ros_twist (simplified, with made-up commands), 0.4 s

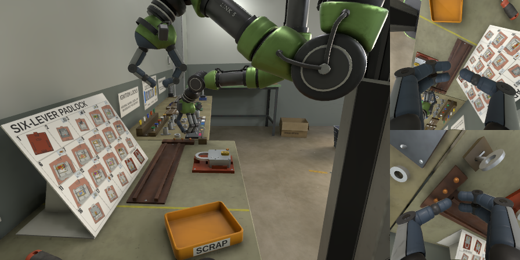R 454 -355 54, 6 11 -99, -75 66 3, 10, tips 0 -14 130, 12 13 131, -12 13 131. L 457 58 305, 0 0 -100, 95 33 0, 15, tips 0 17 129, 12 -15 131, -12 -15 131. Base. Camera 330 602 372, 8 -95 -30, -100 -8 -2

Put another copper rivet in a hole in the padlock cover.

right_twist: {linear: {x: -0.017, y: -0.002, z: -0.018}, angular: {x: 0.00, y: 0.01, z: -0.06}}
right_gripper: {position: 0.010}
right_thumb: {thumb_x: 0.000, thumb_y: 0.000, thumb_z: 0.000}
right_index: {index_x: 0.000, index_y: 0.000, index_z: 0.000}
right_middle: {middle_x: 0.000, middle_y: 0.000, middle_z: 0.000}
left_twist: {linear: {x: -0.001, y: 0.000, z: 0.001}, angular: {x: 0.00, y: 0.00, z: 0.00}}
left_gripper: {position: 0.015}
left_thumb: {thumb_x: 0.000, thumb_y: 0.000, thumb_z: 0.000}
left_index: {index_x: 0.000, index_y: 0.000, index_z: 0.000}
left_middle: {middle_x: 0.000, middle_y: 0.000, middle_z: 0.000}
cmd_vel: {linear: {x: 0.000, y: 0.000}, angular: {z: 0.000}}
